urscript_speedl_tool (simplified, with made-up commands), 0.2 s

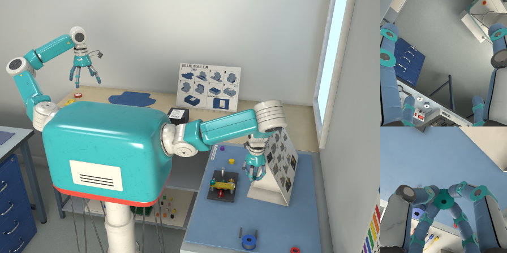R 267 978 1291, 0 100 -1, 89 0 -45, 20, tips 0 -17 123, 17 0 123, 0 17 123, -16 0 122. L -498 689 1665, 0 100 0, 97 0 -24, 126, tips 0 73 123, 73 0 123, 0 -73 123, -73 0 123. Base. Camera 1175, 0 49 87, 100 0 0

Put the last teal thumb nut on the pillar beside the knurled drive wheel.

right: speedl(in_tool([0.097, -0.179, 0.122, 0.01, 0.00, -1.26]), a=5)
right: rq_move(245)
right: set_thumb([0.000, -0.013, 0.006])
right: set_index([0.022, -0.005, 0.012])
right: set_middle([0.003, 0.017, 0.010])
right: set_ring([-0.017, -0.005, 0.009])
left: speedl(in_tool([0.000, 0.000, 0.000, 0.00, 0.00, 0.00]), a=5)
left: rq_move(0)
left: set_thumb([0.000, 0.000, 0.000])
left: set_index([0.000, 0.000, 0.000])
left: set_middle([0.000, 0.000, 0.000])
left: set_ring([0.000, 0.000, 0.000])
set_base([0.000, 0.000, 0.00])
